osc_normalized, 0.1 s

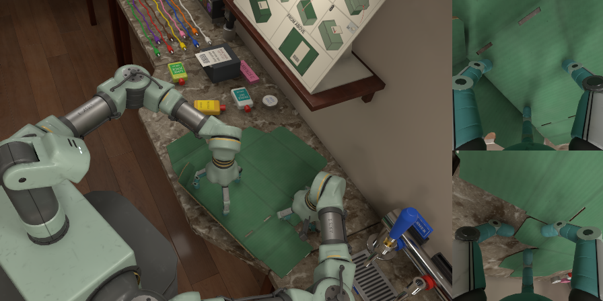R 598 -186 10, 13 26 -96, 0 97 26, 48, tips 0 -32 132, 27 16 133, -27 16 132. L 486 20 16, 0 0 -100, 100 -3 0, 124, tips 0 70 147, 61 -35 146, -60 -36 146. Base. Camera -51 -444 1075, 48 41 -77, 71 -70 7

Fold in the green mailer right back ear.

[-0.001, -0.002, -0.002, 0.000, 0.000, 0.000, 0.33, 0.000, 0.000, 0.000, 0.000, 0.000, 0.000, 0.000, 0.000, 0.000, 0.000, 0.000, 0.000, 0.000, 0.000, 0.000, -0.74, 0.000, 0.000, 0.000, -0.001, -0.002, 0.006, 0.000, 0.000, 0.000, 0.000, 0.000, 0.000]
